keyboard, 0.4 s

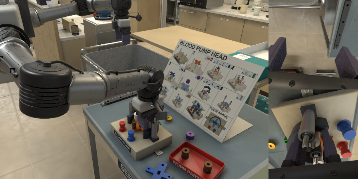R 42 475 627, 0 100 0, -84 0 -54, 33. L -62 313 1098, 0 100 0, 38 0 -92, 94. Base. Camera 563, 0 48 88, 100 1 0

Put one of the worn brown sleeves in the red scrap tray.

R> r24
